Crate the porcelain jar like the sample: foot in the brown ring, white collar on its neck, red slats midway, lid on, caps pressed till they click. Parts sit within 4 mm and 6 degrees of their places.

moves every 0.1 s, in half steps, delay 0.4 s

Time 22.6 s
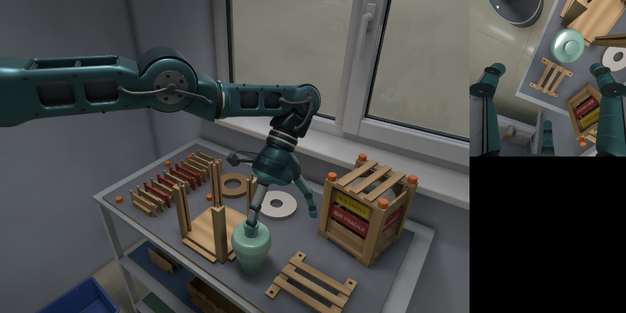C532 R516617382500600500568500574148t500416653i573542653m427542653e468539376

hold
B500500503
B500500511
B500500524
R499500504 B500500536
B500500547
B500500556
B500500565
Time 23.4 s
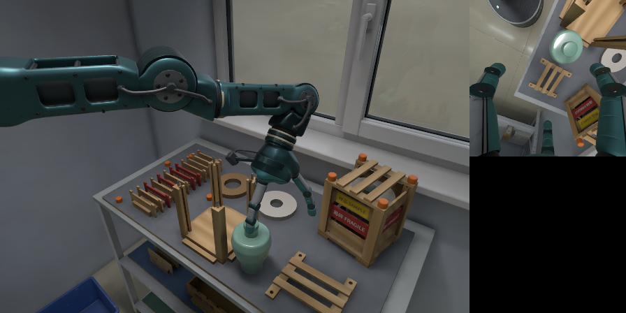C532 R514617386500600500565500576148t500416653i573542653m427542653e467539378

R498500501 B500500572
B500500577
B500500580
B500500582
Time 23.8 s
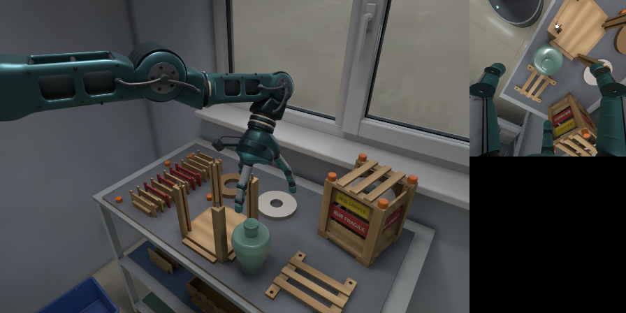C532 R506617405500600500555500583148t500416653i573542653m427542653e461539388

B500500582
B500500580
B500500576
B500500571
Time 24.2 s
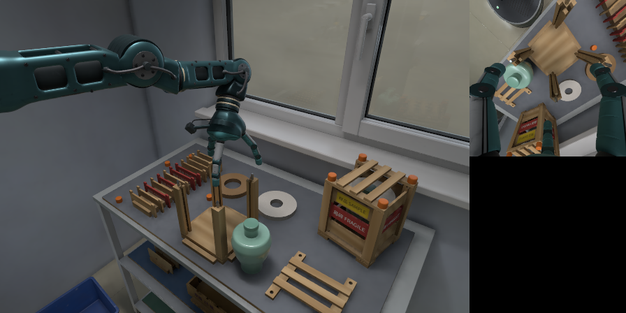C532 R484617436500600500532500595148t500416653i573542653m427542653e443539410

B499500563
B499500554
B500500544
B501500533
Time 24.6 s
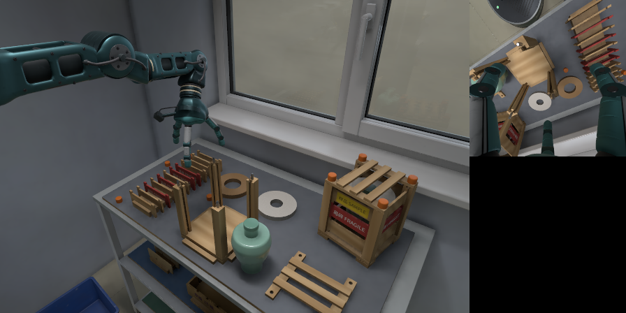C532 R462617456500600500513500599148t500416653i573542653m427542653e429539421

R502500499 B500500522
hold
R504500499 B507500498
B520500486
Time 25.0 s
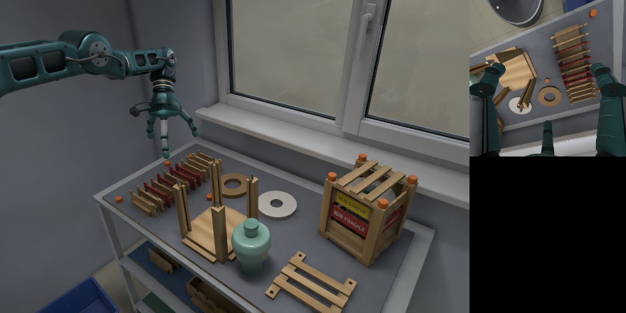C532 R442617467500600500498500600148t500416653i573542653m427542653e414539429

B535499476
R501506511 B547499468
B557498463
B562498460
